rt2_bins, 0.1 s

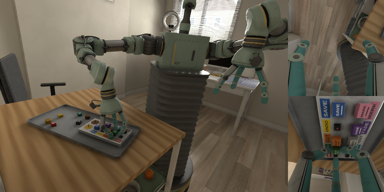R 439 -390 45, 12 21 -97, -53 84 12, 31, tips 0 -24 147, 21 12 147, -20 11 146. L 535 28 275, 0 0 -100, 0 -100 0, 142, tips 0 82 147, 71 -41 147, -71 -41 147. Base. Camera 986 -390 419, -92 17 -35, 15 98 10

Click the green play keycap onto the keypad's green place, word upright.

0 128 128 134 126 129 128 204 128 130 128 126 127 128 128 128 128 128 128 128 128 128 128 0 128 128 128 128 128 128 128 128 128 128 128 128
